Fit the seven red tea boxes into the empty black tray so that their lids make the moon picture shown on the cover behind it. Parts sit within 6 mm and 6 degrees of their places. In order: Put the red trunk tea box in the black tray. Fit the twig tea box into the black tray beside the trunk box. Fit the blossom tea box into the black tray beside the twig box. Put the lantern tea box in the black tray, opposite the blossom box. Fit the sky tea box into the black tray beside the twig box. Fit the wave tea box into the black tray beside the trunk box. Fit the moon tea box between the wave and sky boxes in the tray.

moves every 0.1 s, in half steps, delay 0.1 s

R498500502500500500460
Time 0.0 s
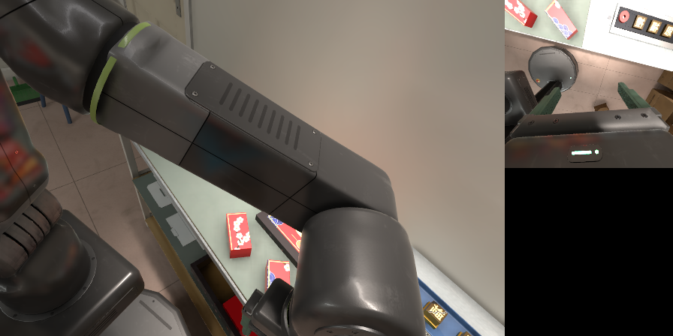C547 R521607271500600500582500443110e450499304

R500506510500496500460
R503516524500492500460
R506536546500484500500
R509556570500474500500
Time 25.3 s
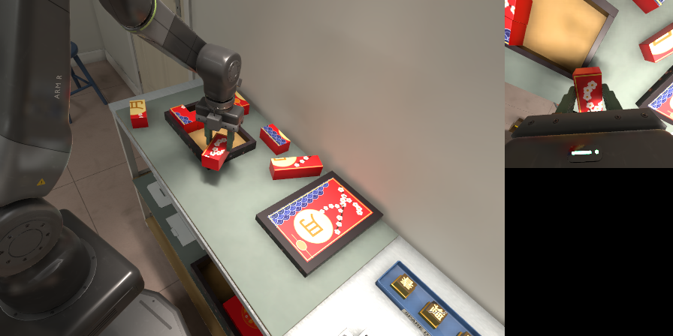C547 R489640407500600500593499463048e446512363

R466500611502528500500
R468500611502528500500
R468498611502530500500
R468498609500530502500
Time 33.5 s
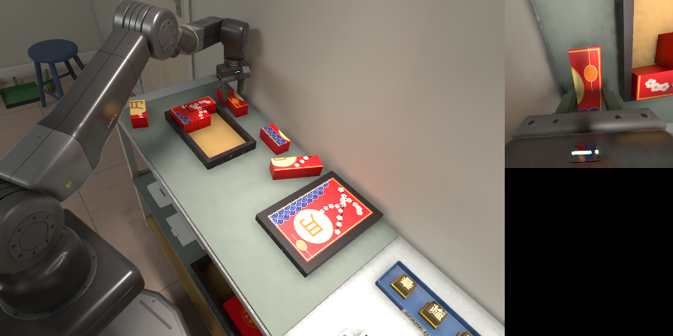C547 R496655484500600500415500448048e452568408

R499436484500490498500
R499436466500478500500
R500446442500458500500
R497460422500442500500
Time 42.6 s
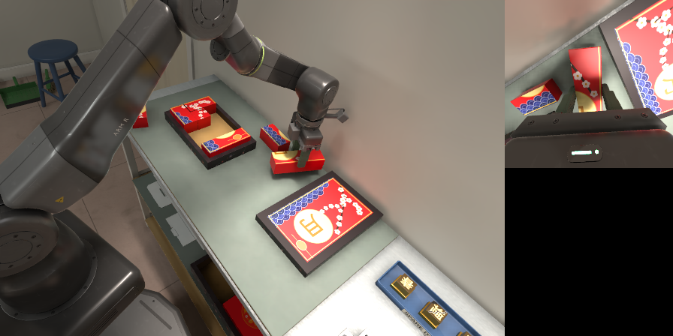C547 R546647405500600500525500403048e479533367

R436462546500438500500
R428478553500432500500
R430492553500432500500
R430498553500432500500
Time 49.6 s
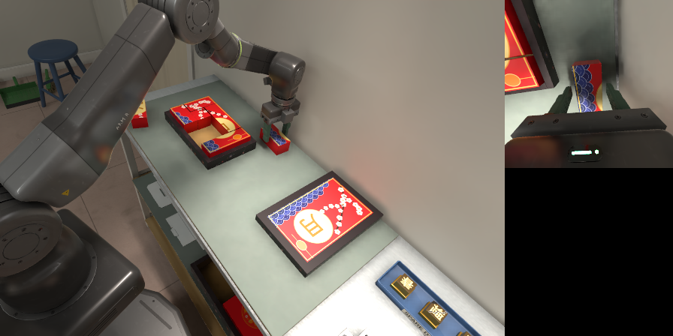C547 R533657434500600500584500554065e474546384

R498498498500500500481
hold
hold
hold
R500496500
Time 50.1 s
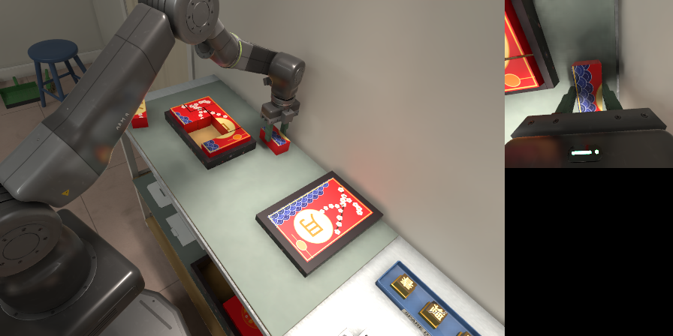C547 R533657434500600500584500554048e474546384

R500476500
R496452498502500500497
R482438497
R464436495500500500500
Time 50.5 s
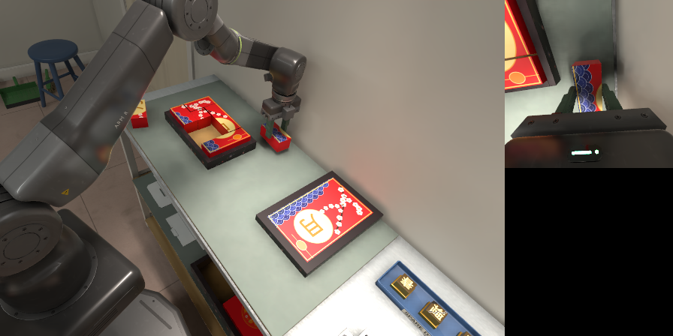C547 R533650434500600501584500554048e472541382

R436446492498498500500
R412462489500496500500
R402480490500496500500
R400492490
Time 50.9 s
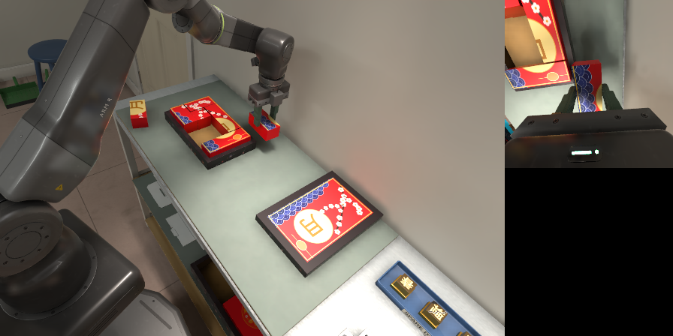C547 R517640432500600501583500556048e460528378

R400498490500498500500
R400498490500496500500
R401498488
R404498490500496502500
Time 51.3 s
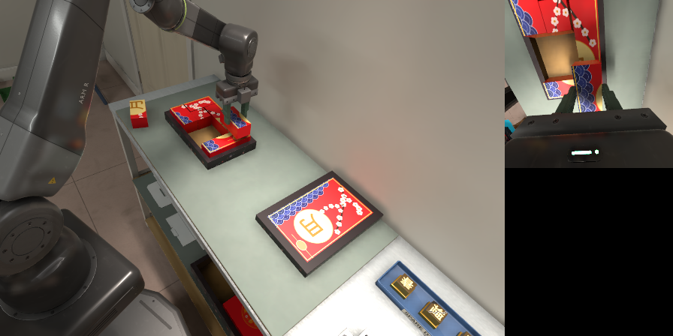C547 R495640430501600500582499558048e448520375

R408500489500496502500
R416502489500496500500
R440504492
R464504495
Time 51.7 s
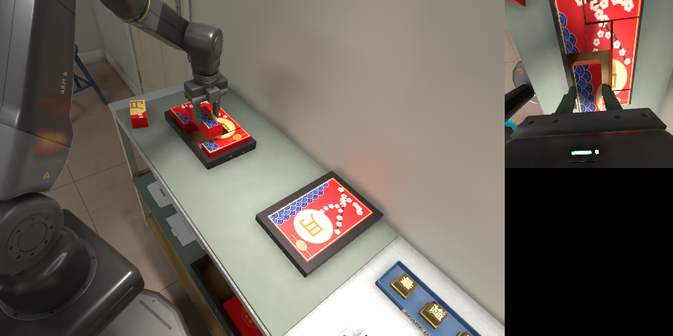C547 R476640428501600500580499560048e438516374

R484506497
R496504498
R500502498
hold
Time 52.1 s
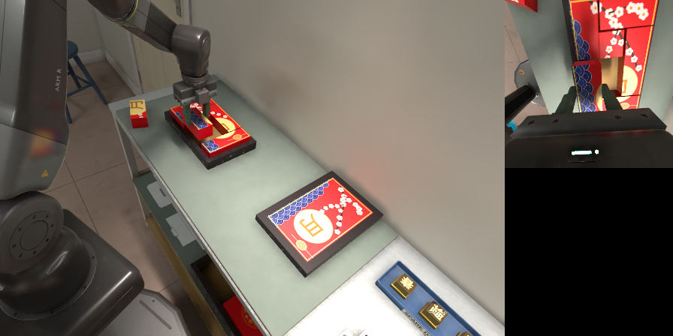C547 R473642428500600500580500560048e437516374

hold
R500512498
R502526498
R506526500
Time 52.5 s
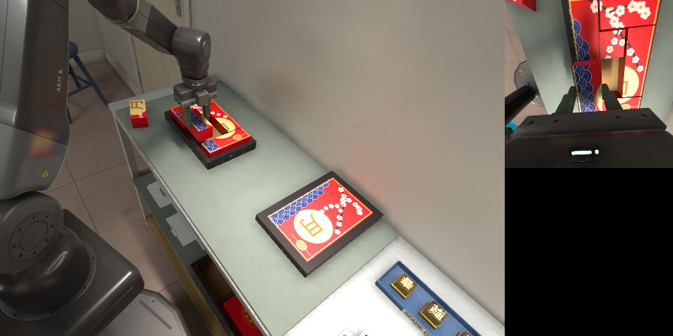C547 R473645428500600500580500560048e438518376

R508518504
R506518502
R500520500
R496524496
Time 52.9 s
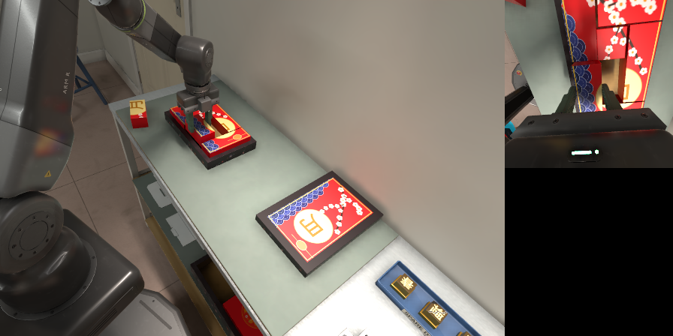C547 R474650429500600500580500560048e440521379

R494524494
R496520494
R498514496
R498508496
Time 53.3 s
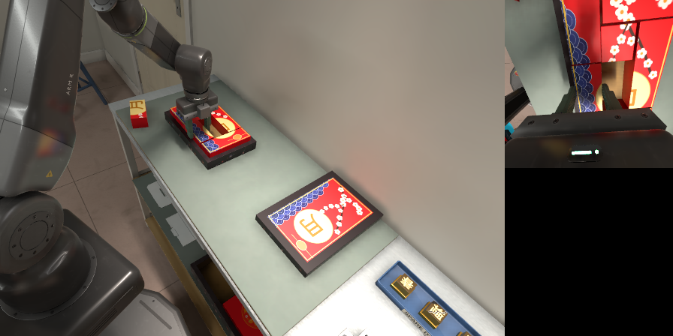C547 R473655428500600500580499560048e440523381

hold
hold
R500498498500500500500
hold
hold
hold
R500498498500500500508
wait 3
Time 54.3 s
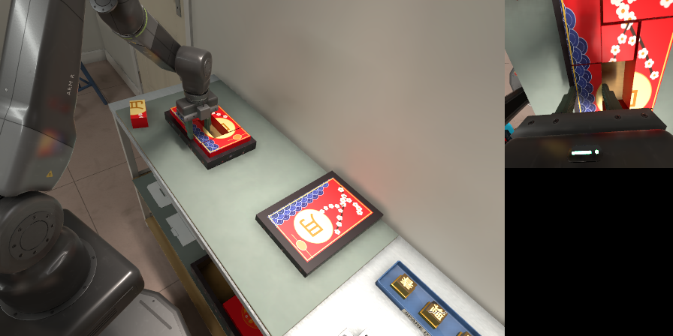C547 R473655428500600500580499560056e440523381

R498492498
R498472498
R492456500500500502509
R478452509500504502500
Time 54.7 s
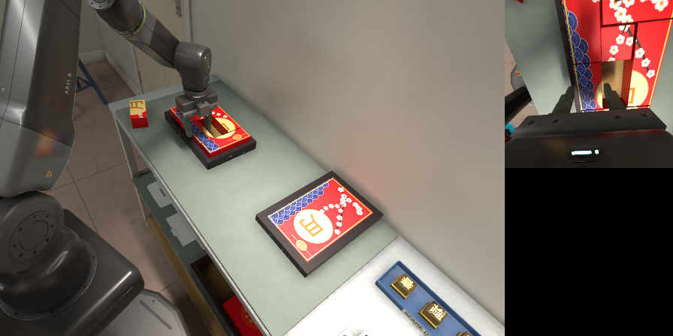C547 R472649429500600500580500560065e439520378

R455458520500508500500
R423472535500514500500
R402486546500518500500
R394496548500520500500
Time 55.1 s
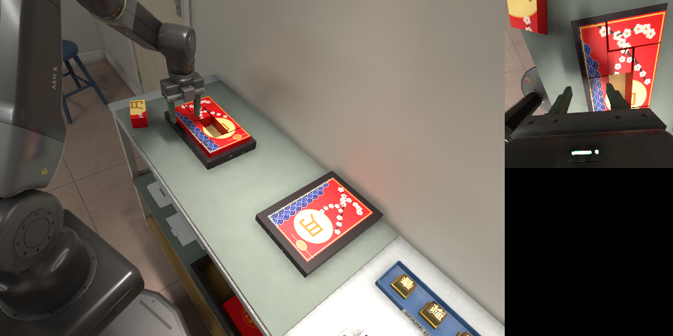C547 R457643436500600500586500552065e429518378

R394500548500520500500
R396500548500520500500
R398498548500520502500
R404498544500518502500
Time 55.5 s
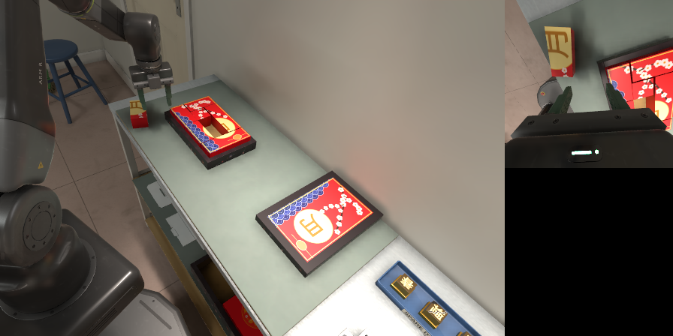C547 R436643446501600500592500539065e420520381

R419498535502514500500
R445498524502510500500
R468500513500506502500
R488502504
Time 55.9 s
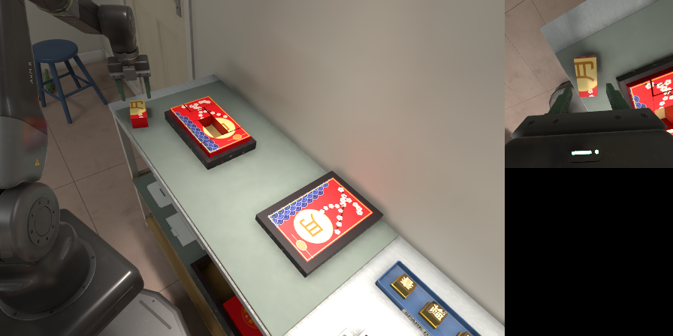C547 R420643454500600500596500529065e410523385

R498502498
hold
hold
R502498498
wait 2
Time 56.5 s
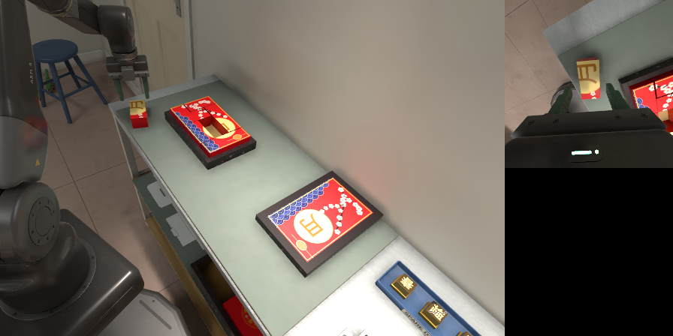C547 R420644454500600500596500529065e410523385

R504498496
hold
hold
hold
R500514498
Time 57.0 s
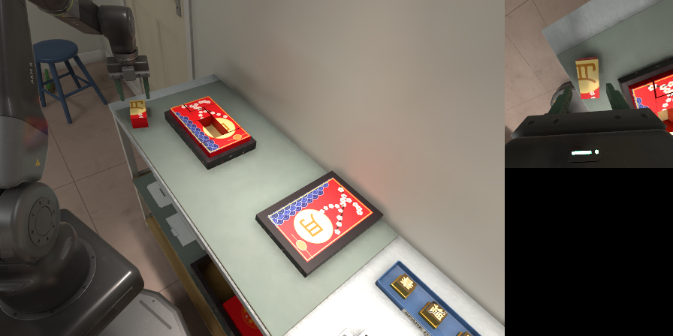C547 R420644454500600500596500529065e410523385

R502530498
R502540498
R500542496
R500532496
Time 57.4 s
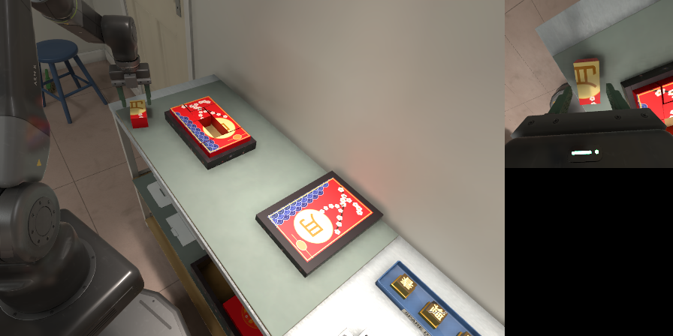C547 R421651454500600500596500529065e410526388

R500518498502502500481
hold
R500498498500500500500
hold
hold
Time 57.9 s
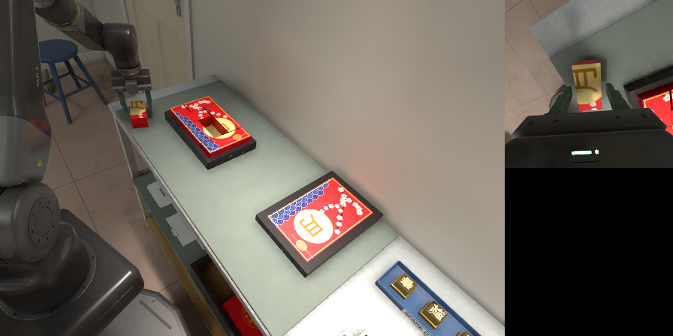C547 R420655454500600500596500529065e410529391

hold
hold
hold
R502494498
R502476496500500500497
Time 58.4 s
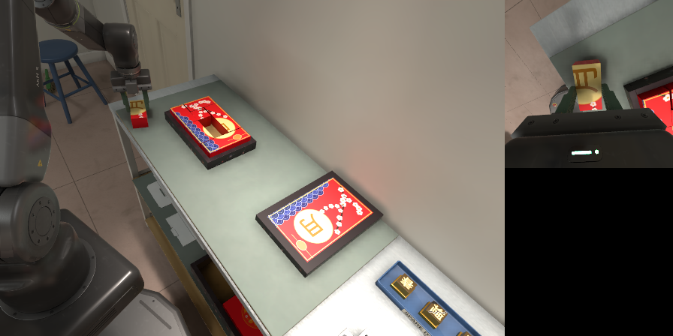C547 R420655454500600500596500529048e410529390

R502454496500502500500
R510440496500512500500
R522436493500526500500
R538446487500548500500
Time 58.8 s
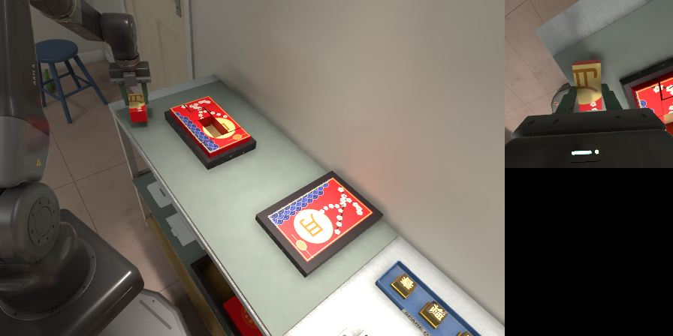C547 R422645453500600500597500522048e412523385

R551462482500566500500
R559480482500574500500
R561492482500576500500
R561498482500576500500
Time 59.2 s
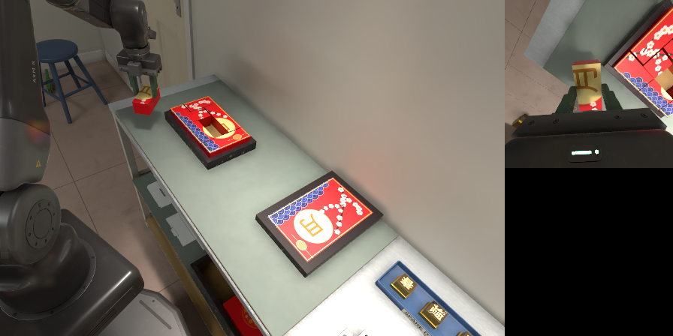C547 R434638450500600500596500472048e418519381

R559498480500576500500
R559498480500574500500
R559498482500574498500
R559498482500576498500
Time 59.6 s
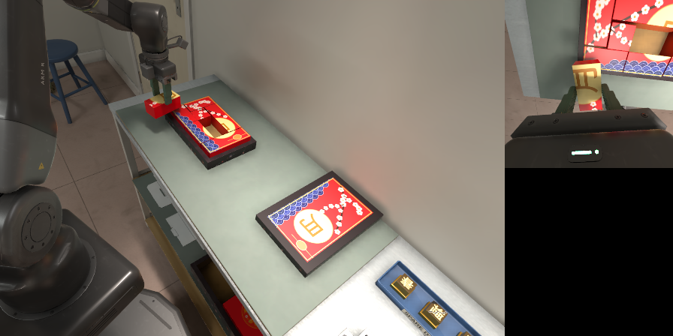C547 R445638447500600500570500429048e423519380

R559498482502576500500
R561498482502576500500
R559498480500576500500
R559498480500574500500
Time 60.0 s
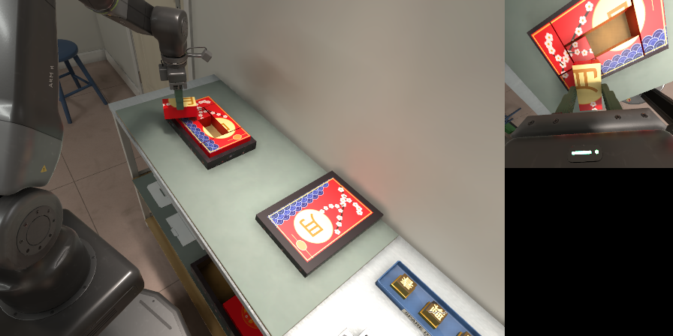C547 R460638443500600500511500401048e432519379

R559498482500574500500
R559498482500576500500
R557498482500574500500
R555498482500570498500
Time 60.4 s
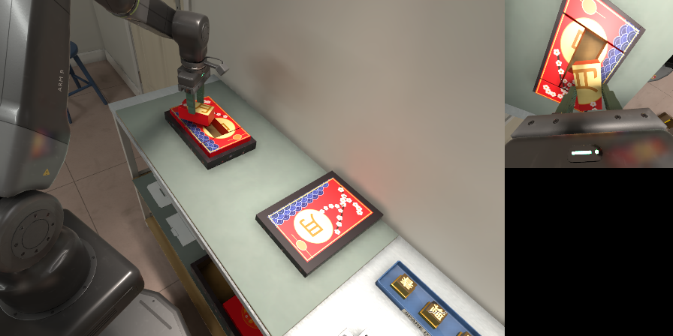C547 R474638439500600500454500411048e439519378

R549498484500564498500
R536498489500546500500
R522500491500528500500
R508502496500514500500
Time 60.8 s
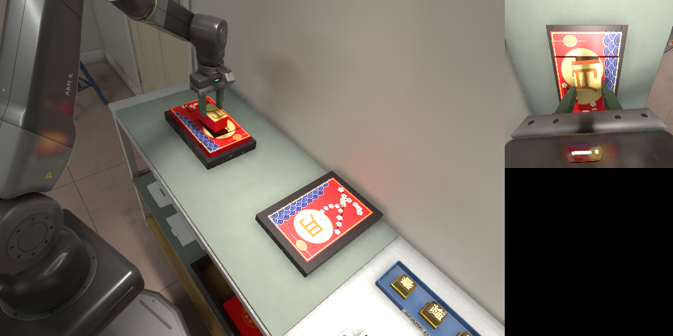C547 R483638436500600500422500437048e443520377

R502504498
R500502498
hold
hold
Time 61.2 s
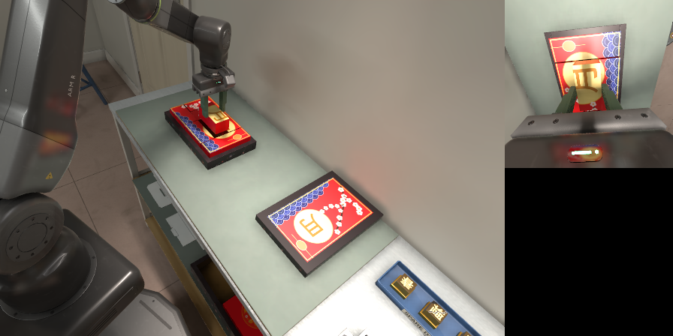C547 R484639436500600500420500440048e443521378

hold
hold
R498498498
hold
R498498498
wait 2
R500504498
R500510498
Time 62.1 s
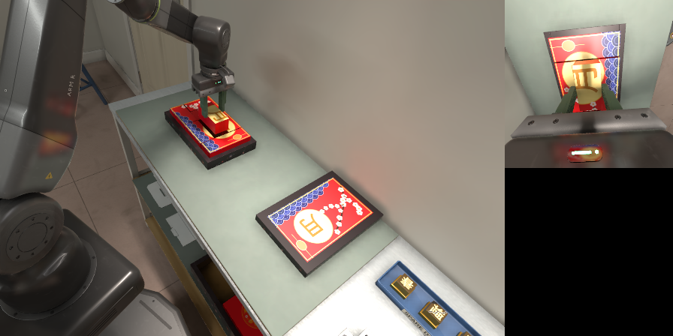C547 R484639436500600500420500440048e443521378

hold
hold
hold
R498504500496500496500
R498510500492500492500
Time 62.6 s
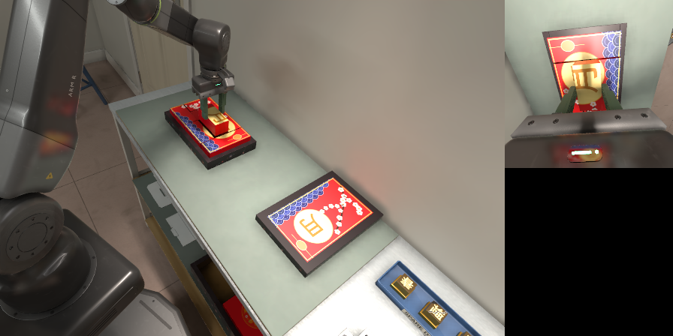C547 R484641436500600499420500440048e443522379

R496510502494500494500
R496506502
R498508498504500504500
R502516496508500508500
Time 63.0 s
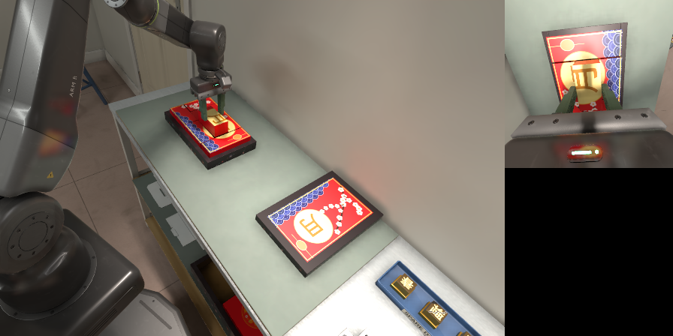C547 R483643437504600495420500440048e442523381

R504522494508500506500
R502526496
R500526498
R500524498
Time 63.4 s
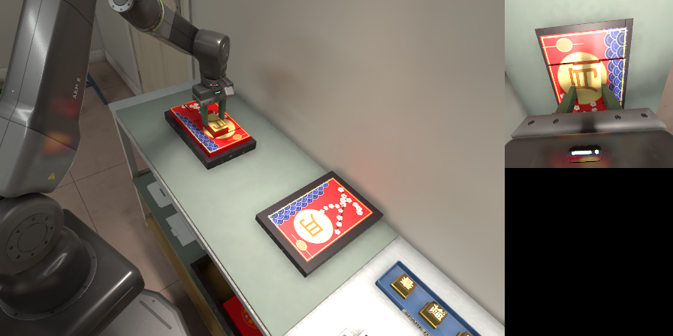C547 R483648436500600500420500440048e445525382

R500516496
R500506496
R500502498
hold
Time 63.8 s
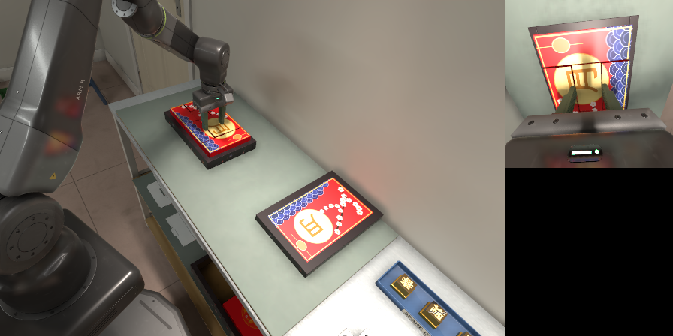C547 R484652436500600500420500440048e445527383

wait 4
R500502498
hold
hold
hold
R500498498
hold
hold
hold
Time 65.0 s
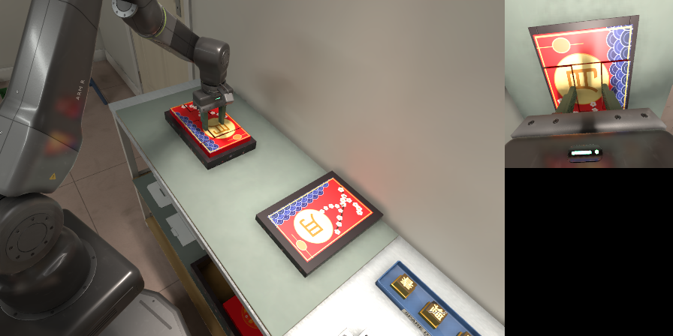C547 R484652436500600500420500440048e445527383

R500500498500500500508
hold
R500502498
hold
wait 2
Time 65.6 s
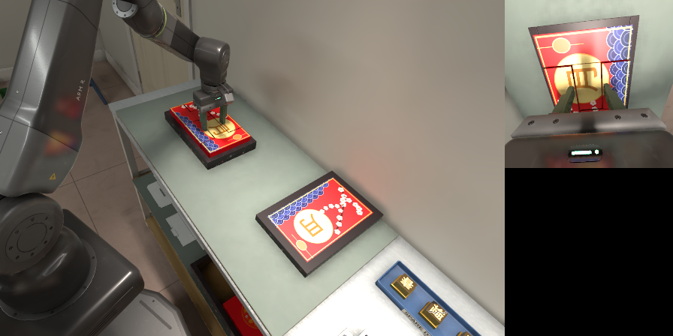C547 R484652436500600500420500440056e446527384

R498494498
R498476498
R498454496500500500540
R494438492500500500540
R486432489500500500533
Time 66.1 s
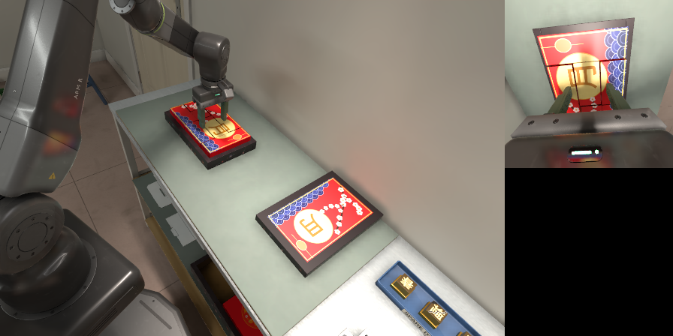C547 R483645436500600500420500440088e443522379

R475434483
R473432479
R479420485
R490424490
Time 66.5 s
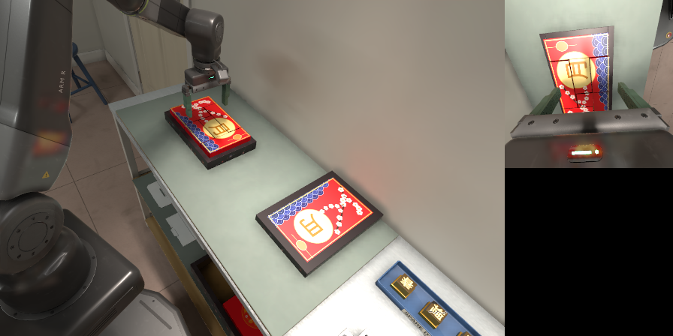C547 R478630432500600500420500440110e438513369

R496458494
hold
hold
hold
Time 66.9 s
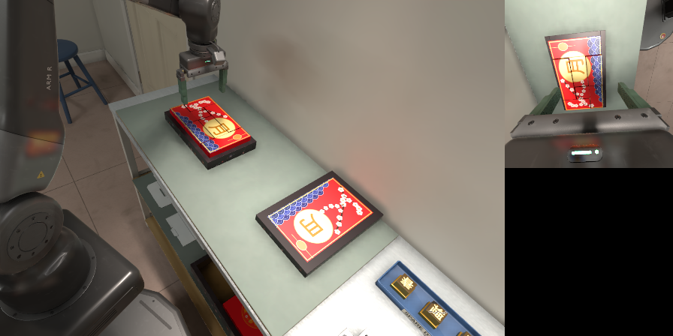C547 R477622432500600500420500440110e437511367

hold
hold
R500498498
R500496498
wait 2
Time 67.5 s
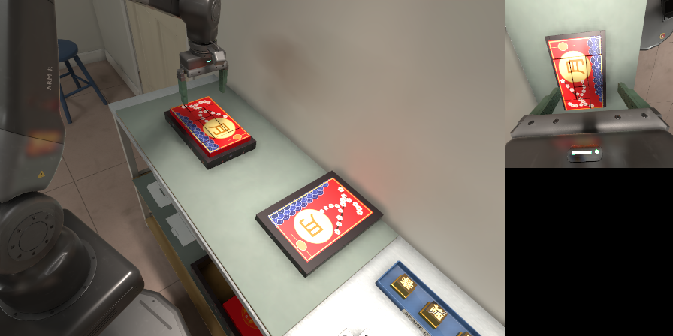C547 R477622431500600500420500440110e437511367

hold
hold
hold
hold
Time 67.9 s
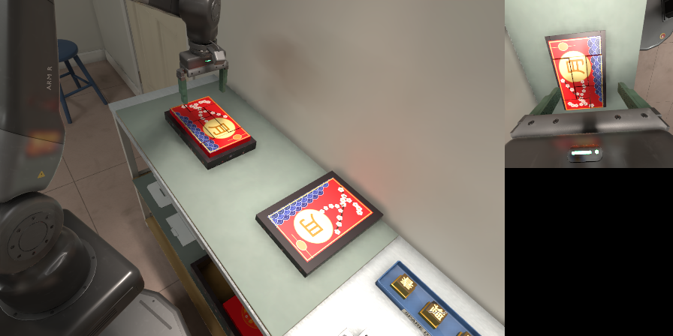C547 R478622431500600500420500440110e437511367

hold
hold
hold
hold
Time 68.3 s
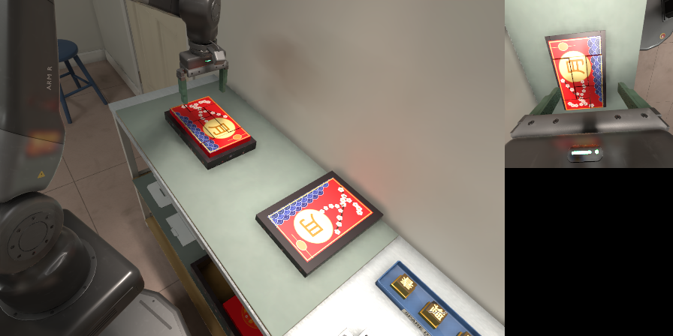C547 R478622431500600500420500440110e437511367

done
